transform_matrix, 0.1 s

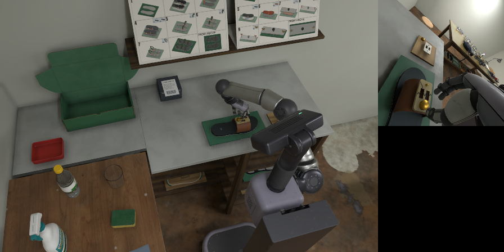R 491 -48 125, 0 1 -100, -47 -88 -1, 26, tips 13 20 105, 20 58 106, 5 58 105, -8 34 56. Base. Camera -339 448 1274, 57 -17 -80, -26 -97 2
matrix: 0.881 -0.473 0.001 0.491 -0.473 -0.881 0.007 -0.048 -0.003 -0.007 -1.000 0.125; gripper: 0.026; thumb: 0.013 0.020 0.105; index: 0.020 0.058 0.106; middle: 0.005 0.058 0.105; ring: -0.008 0.034 0.056
base: 0.000 0.000 0.000

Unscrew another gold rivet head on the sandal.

matrix: 0.881 -0.473 0.000 0.491 -0.473 -0.881 0.006 -0.048 -0.003 -0.006 -1.000 0.107; gripper: 0.024; index: 0.020 0.057 0.106; ring: -0.008 0.034 0.055
